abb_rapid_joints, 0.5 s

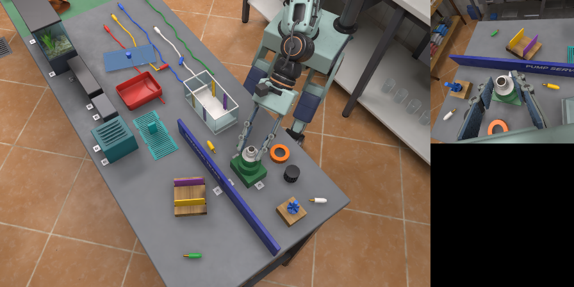R joints 2 13 23 120 -70 18 -99, 590 130 139, 68 1 -73, 2 -100 0, 43. Torso joints 293. Base. Camera 1028 313 963, -41 -29 -86, -56 83 -1
MoveAbsJ [2.4,12.8,23.4,120.0,-70.4,17.8,-99.5], vmax, fine, tool0;
g_MoveTo 42.5;
Set_torso [293.4];
Set_base [0.0,0.0,0.0];

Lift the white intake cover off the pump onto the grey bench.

MoveAbsJ [2.0,13.0,23.1,120.1,-71.5,17.7,-98.4], vmax, fine, tool0;
g_MoveTo 13.5;
